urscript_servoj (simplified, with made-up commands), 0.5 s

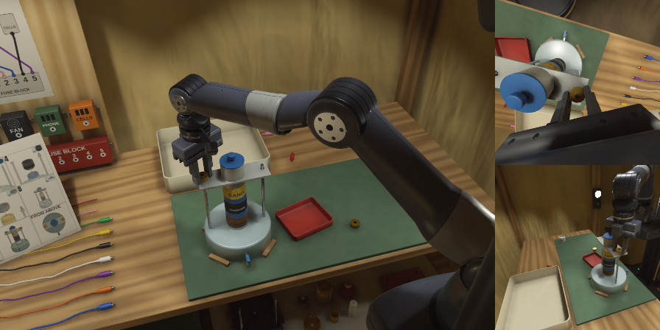R joints -43 61 34 0 85 -168, 525 438 1057, 0 0 -100, -52 85 0, 27. Torso joints 582. Base. Camera -299 498 1761, 75 -16 -64, -24 -97 -5
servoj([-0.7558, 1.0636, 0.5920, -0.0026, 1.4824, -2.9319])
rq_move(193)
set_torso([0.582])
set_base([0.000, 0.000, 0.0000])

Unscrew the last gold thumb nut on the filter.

servoj([-0.7547, 1.0645, 0.5907, -0.0029, 1.4855, -2.5300])
rq_move(158)
set_base([0.000, 0.000, -0.0001])
